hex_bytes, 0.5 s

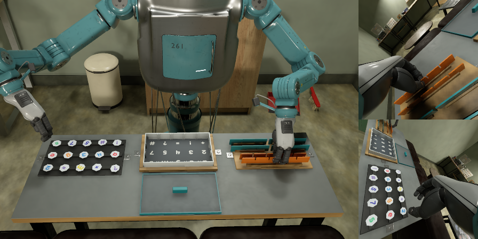R -398 646 677, 0 100 0, 73 0 -69, 33, tips 15 23 125, 24 70 125, 7 70 125. L 318 748 676, 0 100 0, -3 0 100, 0, tips 16 -41 124, 22 -54 124, 5 -54 126. Base. Camera 784, 1 66 75, 100 -1 0

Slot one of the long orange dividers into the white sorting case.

800800800800800800A948008008008008008008008008008198006FD800800800FFF800800800800800800800800800800800800
